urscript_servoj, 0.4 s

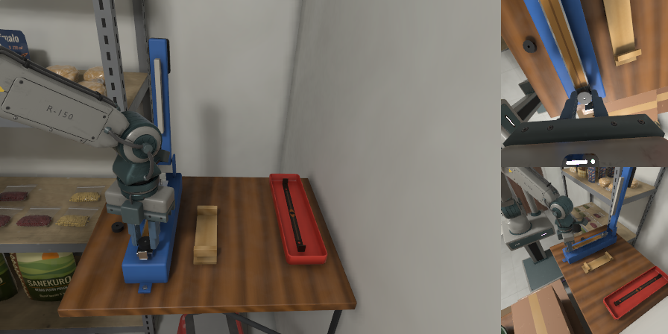R joints -4 28 26 102 -14 54 -40, 513 203 89, -1 0 -100, 97 -25 -1, 26. Torso joints 469. Base. Camera 636 -306 575, 12 84 -53, 99 -10 7
servoj([-0.0779, 0.4807, 0.4467, 1.7820, -0.2464, 0.9432, -0.6900])
rq_move(195)
set_torso([0.469])
set_base([0.000, 0.000, 0.0000])

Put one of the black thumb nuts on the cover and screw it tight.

servoj([-0.1765, 0.4617, 0.3156, 1.7838, -0.1727, 0.9278, -0.1835])
rq_move(213)
set_base([0.000, 0.000, 0.0003])
